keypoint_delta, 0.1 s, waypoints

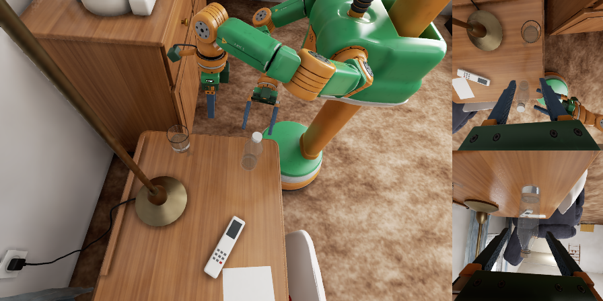R 131 614 414, -22 41 -89, 97 -1 -24, 80. L -20 469 390, -1 100 -2, 5 2 100, 50. Camera 1235, 4 88 47, 100 -4 0

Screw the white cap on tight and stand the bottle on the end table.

done
